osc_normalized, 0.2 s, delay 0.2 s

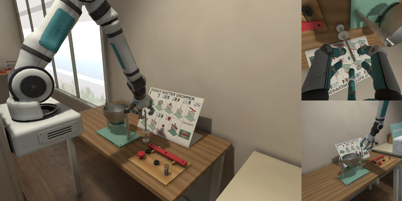R 582 27 216, 50 34 -80, 67 44 60, 56, tips 0 -36 146, 34 -11 147, 21 29 146, -21 29 146, -34 -11 147. Base. Camera -89 -682 609, 68 66 -32, 70 -72 -1

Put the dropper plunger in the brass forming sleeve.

[-0.002, -0.002, -0.011, 0.000, 0.000, 0.000, 0.29, 0.000, 0.000, 0.000, 0.000, 0.000, 0.000, 0.000, 0.000, 0.000, 0.000, 0.000, 0.000, 0.000, 0.000, 0.000, 0.000, 0.000, 0.000]
